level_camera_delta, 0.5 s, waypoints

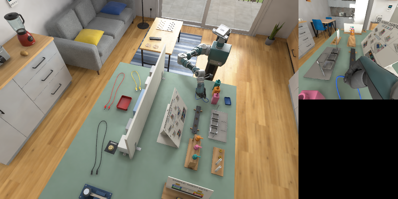R 502 1307 1004, 47 84 -27, -49 -1 -87, 0, tips 15 38 125, 16 53 126, 6 44 75, -10 40 66, -22 39 60. Base. Camera 2289, -1 80 60, 100 1 0

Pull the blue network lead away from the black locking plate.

R499422578501501499500t502519492i504479491m500500495r500500495l502500495 B500500500
